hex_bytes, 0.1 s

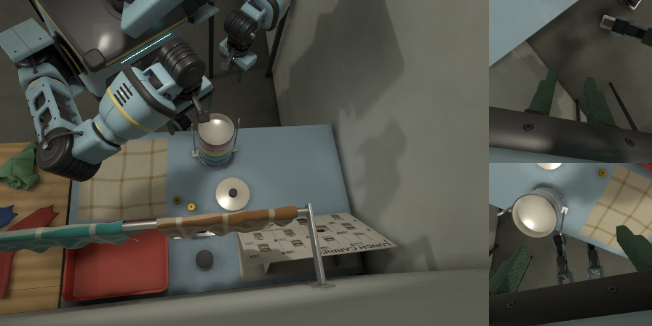R -70 708 397, 0 100 0, -73 0 -68, 110. L 56 855 645, 0 100 0, -77 0 64, 34. Base. Camera 1106, 9 93 36, 99 -10 0

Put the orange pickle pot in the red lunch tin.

800800800800800800000800800800800800800B1080B7F6814
